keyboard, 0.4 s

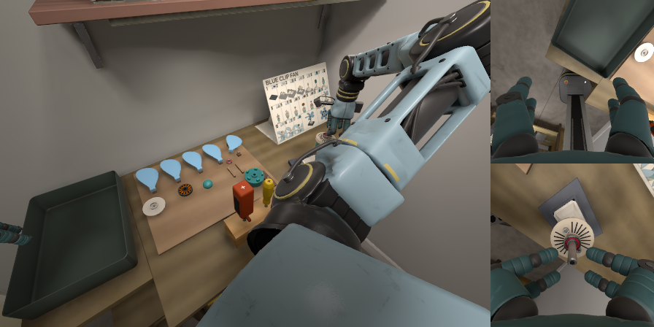R 314 408 556, 4 100 -1, 24 0 97, 32, tips 19 -24 109, 19 24 109, -19 24 109, -19 -24 109. L -427 322 90, 0 100 0, 47 0 88, 112, tips 19 66 131, 19 -66 131, -19 -66 131, -19 66 131. Base. Head -62 45. Camera 1402, 0 71 71, 100 0 0

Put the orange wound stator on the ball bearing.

R> r10 s1
